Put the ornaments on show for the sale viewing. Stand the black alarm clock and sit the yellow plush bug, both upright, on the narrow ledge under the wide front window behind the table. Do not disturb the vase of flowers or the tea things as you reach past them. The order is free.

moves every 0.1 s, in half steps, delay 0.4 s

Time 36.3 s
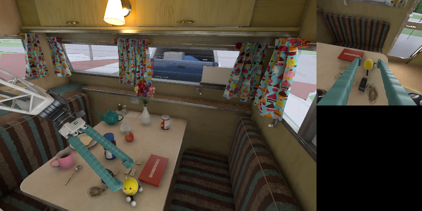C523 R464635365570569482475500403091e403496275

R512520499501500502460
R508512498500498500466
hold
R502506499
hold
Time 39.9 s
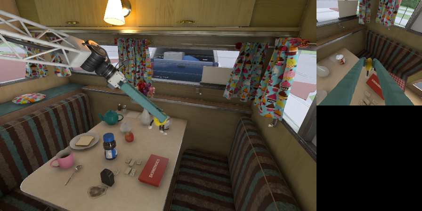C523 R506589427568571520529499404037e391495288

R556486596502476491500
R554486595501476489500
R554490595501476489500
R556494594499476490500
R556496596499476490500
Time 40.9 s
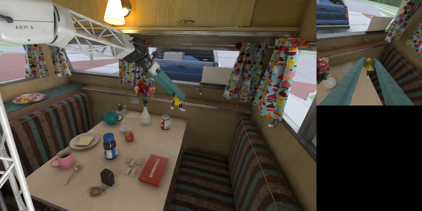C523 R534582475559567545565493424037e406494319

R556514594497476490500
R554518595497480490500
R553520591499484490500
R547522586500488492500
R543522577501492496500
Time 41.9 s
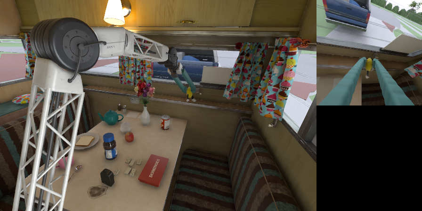C523 R563588524549565558585479452037e436505359

R501498502
hold
hold
R496504501
R491510505
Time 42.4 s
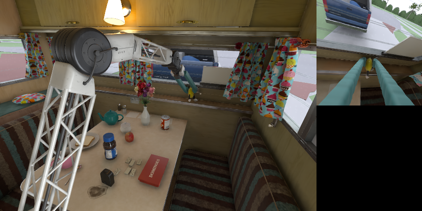C523 R567591533549563560585478452037e441509366

R486518508501500502500
R480524510501500504500
R476528511503500510500
R475526513502500516500
R477526515503500520500
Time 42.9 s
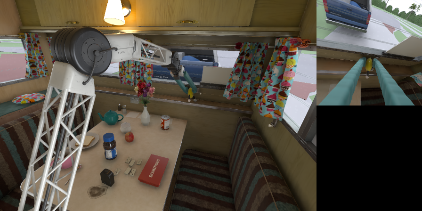C523 R566593533549563560585479452037e440509366

R477524515505500524500
R482518511504498522500
R488510508504498515540
R493506504502500508540
R496508501501500502540
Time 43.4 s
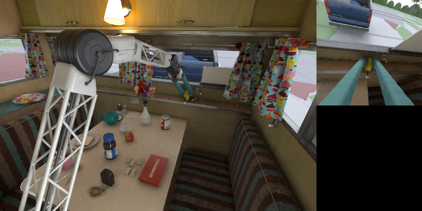C523 R560599537543567561587489451037e442510368

R498508501500500500540
R500506500500500500540
R500502500500500500536
hold
R500500500
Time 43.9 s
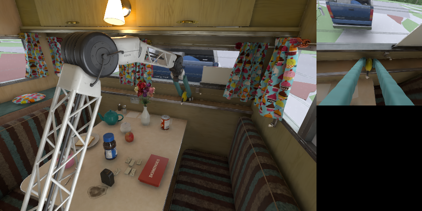C523 R558602538535570563587500451039e445511370

hold
hold
hold
R498494494
R495488489
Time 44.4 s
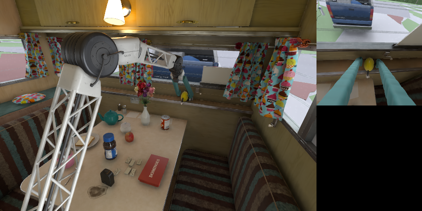C523 R557603538535570563587500451080e445511370

R488476479
R481470470
R476460459
R469460450
R459458435
R449462423498500501506
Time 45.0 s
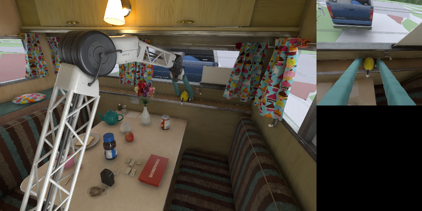C523 R556600536535570563587500451082e443510367

R443470416
R439482415
R436494414499498502500
R436502414
R436510414496498501500
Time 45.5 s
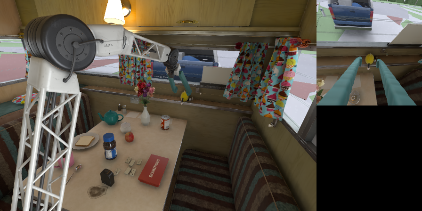C523 R546590520536569563587500451082e432502352

R435516416
R433520417494500502500
R435522416491500505500
R436522418482498509500
R438524420473498514500
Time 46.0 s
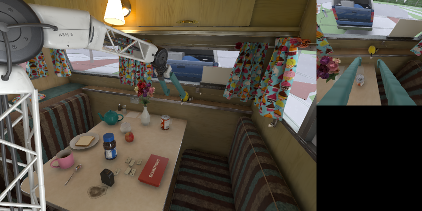C523 R530588497535568564588500452088e415495329

R441524423466500518500
R443522423464500519500
R444524426462500521500
R444524426462498521500
R444526426462498521500
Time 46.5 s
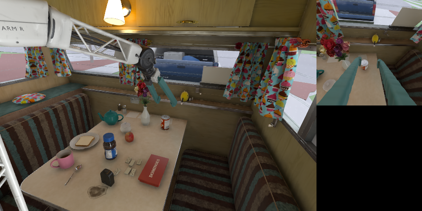C523 R510595472531577555588498453088e402493312

R443524424464500519500
R444526426464500519500
R444526426462500521500
R445526428462500521500
R442526427462498521500
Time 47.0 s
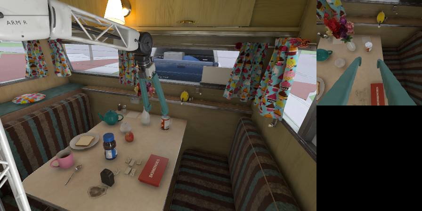C523 R495602451517594528589498454088e405494316

R442526427462498521500
R444526426462500521500
R444528426464500520500
R444526426464500520500
R445528428462500521500
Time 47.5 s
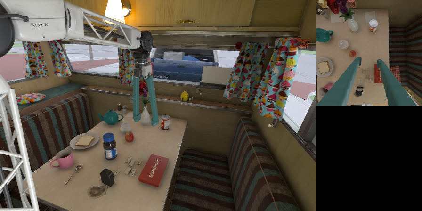C523 R481608433503600501589497455088e409494324

R445530428462500521500
R445530428464500520500
R445532430464500520500
R445534430464500520500
R447536430464500519500
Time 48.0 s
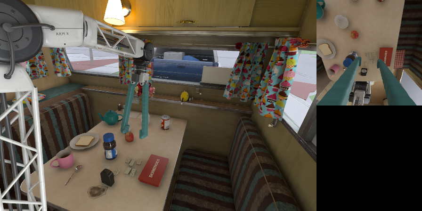C523 R466615413487595471590498456088e415496334

R448540432469500517500
R451542437479500512500
R464532452488500508500
R477520471
R490510488
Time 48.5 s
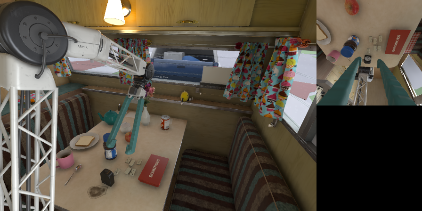C523 R451625393473578443590499457088e421499347

hold
R500500500
hold
hold
R499510496
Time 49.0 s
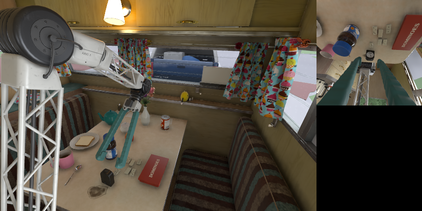C523 R442632382469569435590500457088e421500350

R497524490
R493540483500502500500
R490550478
R490550480
R491544482502500499463
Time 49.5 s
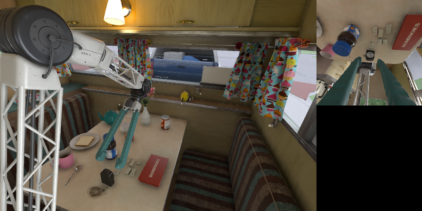C523 R442633382469570435590500457088e421500350

R491538484
R492532486
R495524489
R498514494
R499506498
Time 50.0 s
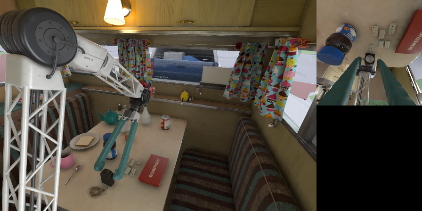C523 R440645377468569435590500456088e423500351

hold
hold
R500494500
R501484502500500500493
R500466506500500500504
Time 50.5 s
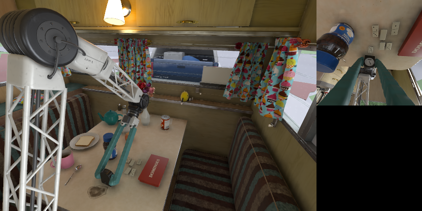C523 R438651374468569435590500456058e423501352

R501450510
R506434515498502501500
R513422523498504501500
R520414536498512501500
R528412546496522501500
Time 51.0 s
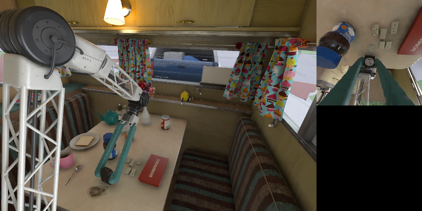C523 R438647375468570436590500456057e422500350

R534422553497530503500
R537436556497534503500
R538448556497536503500
R541458559497538503500
R544466560496538501500
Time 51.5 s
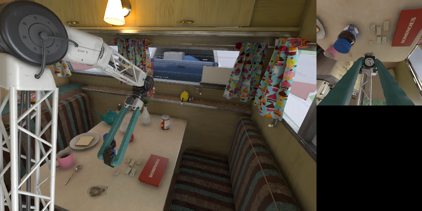C523 R443624385462571441584500446057e423499346

R544470562498536501500
R545474564498536501500
R547478564500538500500
R547482564501538502500
R547482564501538502500
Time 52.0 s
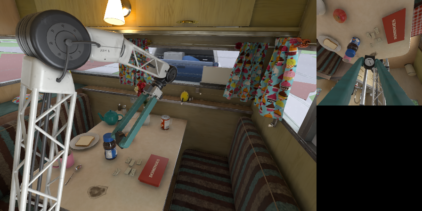C523 R454611400443570457560500420057e437503352

R548484566500538500500
R548484566502538499500
R548484566502538499500
R548482566501538502500
R548482566502538499500
